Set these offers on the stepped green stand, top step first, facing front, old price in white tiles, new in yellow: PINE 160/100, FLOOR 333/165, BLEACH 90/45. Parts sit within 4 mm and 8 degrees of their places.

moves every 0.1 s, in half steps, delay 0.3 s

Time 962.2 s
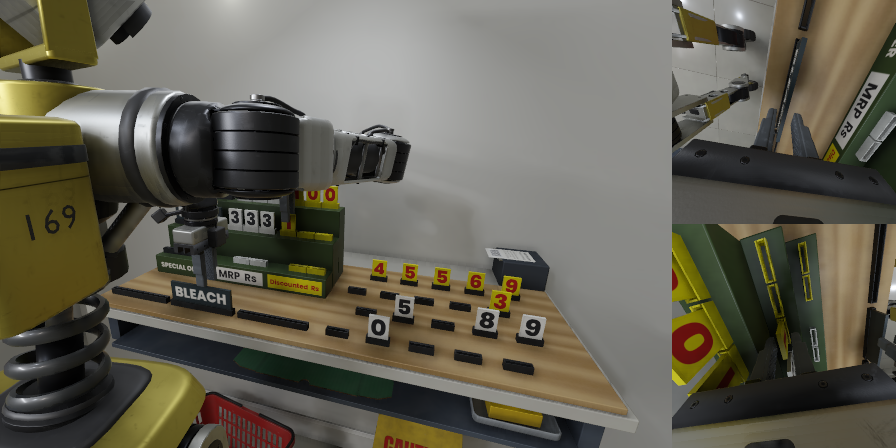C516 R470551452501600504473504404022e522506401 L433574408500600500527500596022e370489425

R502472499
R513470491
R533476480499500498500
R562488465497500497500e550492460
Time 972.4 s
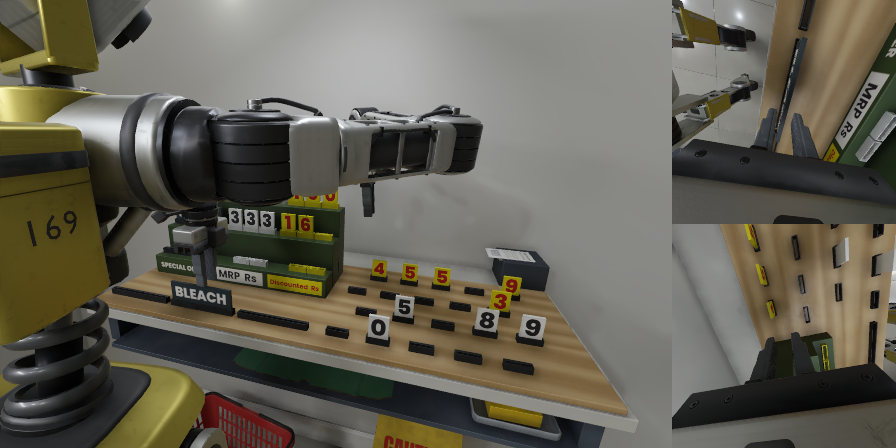C516 R525545444509600500473502404022e544499378 L433574408500600500527500596022e370489425

R596548491501500504500
R593554491501498504500
R590558491501498504500e503508497
R580560492500500503500e498508507
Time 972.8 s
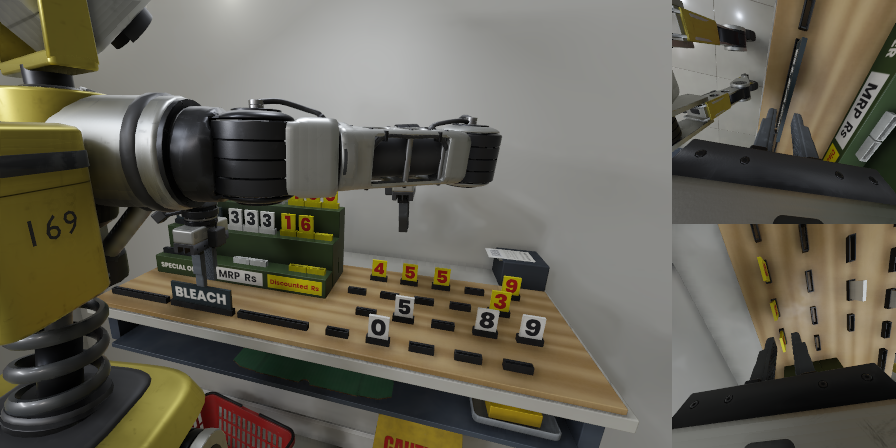C516 R546554442505600500473501404022e547502371 L433574408500600500527500596022e370489425

R569558494500500503500e494520511
R547554494500500503500e494522511
R527540498
R510522499
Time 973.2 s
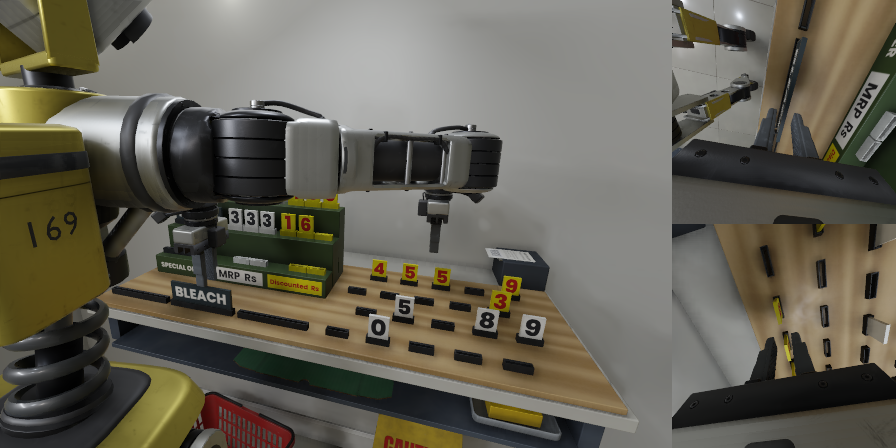C516 R564567440502600500473500404022e548505370 L433574408500600500527500596022e370489425

R501508502500500500500
R500502500
hold
hold
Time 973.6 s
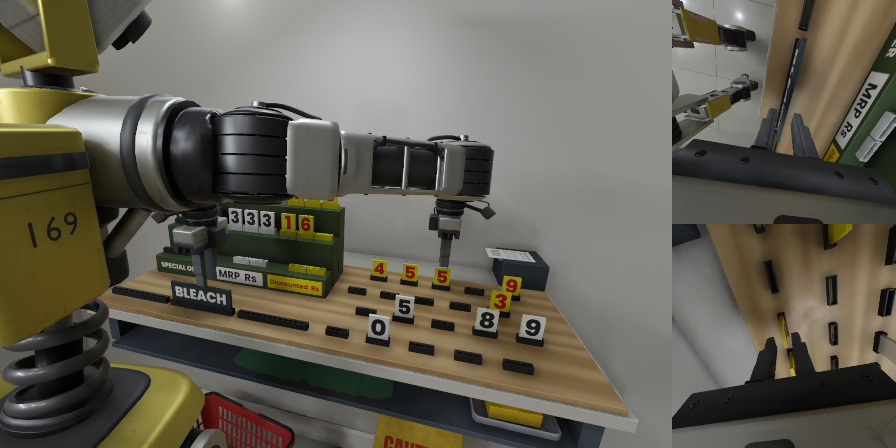C516 R569574439501600500473500404022e547509372 L433574408500600500527500596022e370489425

R500516500e497498503
R498532501
R498534501
R500526500
R500512500
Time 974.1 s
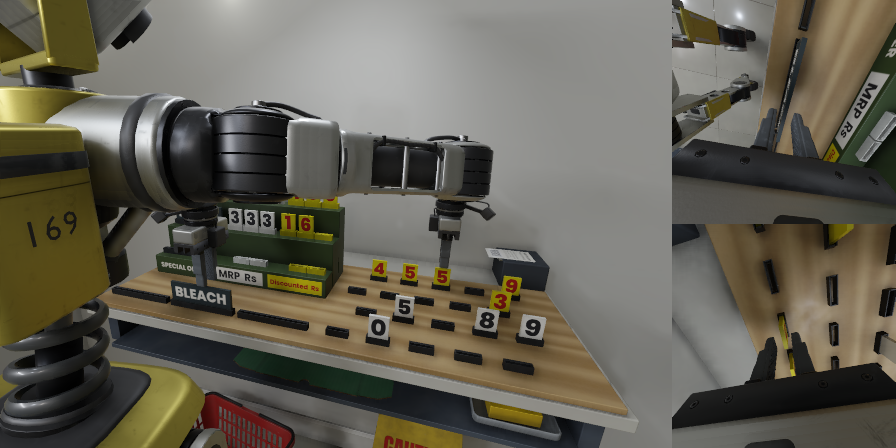C516 R569575439500600500473500404022e547509372 L433574408500600500527500596022e370489425

R500504500
hold
R500500500500500500478
hold
